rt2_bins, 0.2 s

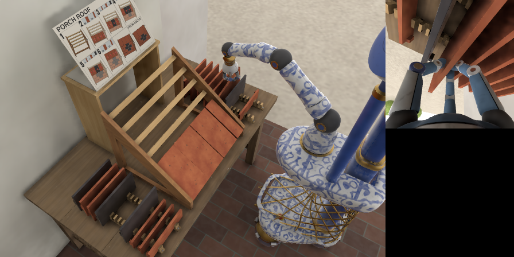R 632 -203 864, -1 -24 -97, 100 -1 -1, 4, tips 0 -16 146, 3 5 145, -7 5 143. Base. Camera 45 1123 2173, 34 -53 -78, -85 -53 -1

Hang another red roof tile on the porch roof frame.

0 128 128 140 101 128 128 200 128 128 128 128 128 128 128 128 129 128 128 128
